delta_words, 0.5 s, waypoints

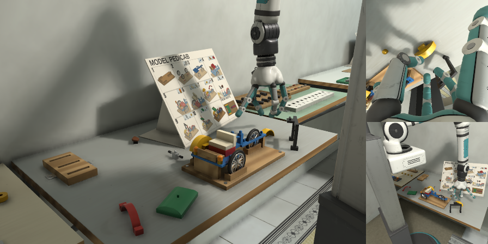R 277 295 991, 10 99 -10, 70 -14 -70, 33, tips 0 -25 147, 112 -36 130, 15 20 147, -15 20 146, -113 -37 129. Base. Camera 388, 0 31 95, 100 0 0

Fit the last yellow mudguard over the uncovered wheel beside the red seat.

R down 57 open 1i502499498m500500500r500500500l500500500 B500500500
